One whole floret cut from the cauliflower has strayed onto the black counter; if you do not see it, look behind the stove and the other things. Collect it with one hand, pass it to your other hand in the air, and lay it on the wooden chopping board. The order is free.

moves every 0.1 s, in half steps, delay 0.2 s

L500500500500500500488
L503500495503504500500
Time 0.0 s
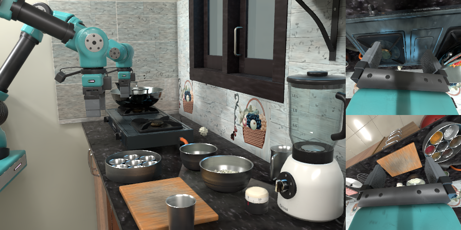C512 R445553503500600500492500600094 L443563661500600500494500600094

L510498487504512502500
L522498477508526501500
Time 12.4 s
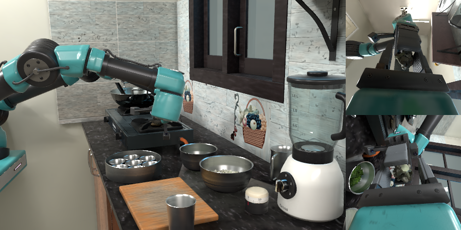C512 R492561558493519598473405516062 L492559550507481402596475512048

hold
R500500500500500500497
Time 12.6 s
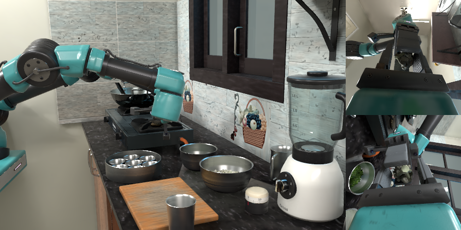C512 R492560558493519598473405516059 L492559550507481402596475512048

hold
R500500500500500500497
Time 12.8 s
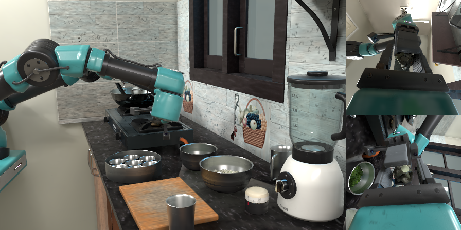C512 R492561558493519598473405516056 L492559550507481402596475512048

hold
R500500500500500500497
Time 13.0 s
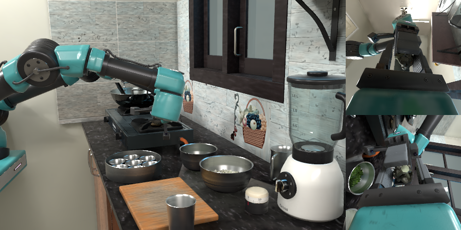C512 R492561558493519598473405516053 L492559550507481402596475512048

hold
hold
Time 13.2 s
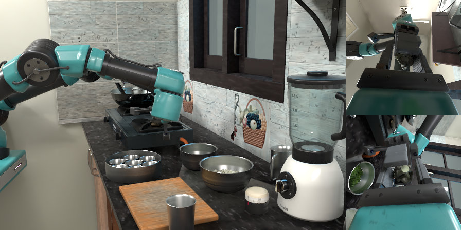C512 R492561558493519598473405516050 L492559550507481402596475512049

hold
hold
L502500499500500500518
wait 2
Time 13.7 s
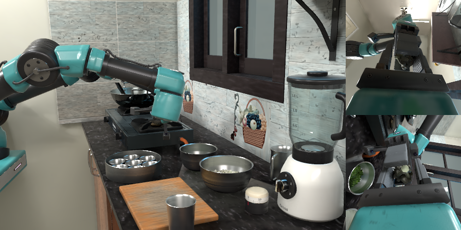C512 R492560558493519598473405516050 L492559550507481402596475512049

hold
hold
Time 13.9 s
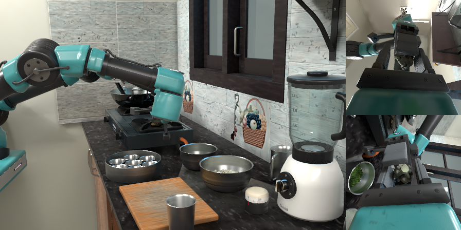C512 R492561558493519598473405516050 L492559550507481402596475511066

hold
R501500489 L499502511
R500502474 L497502525
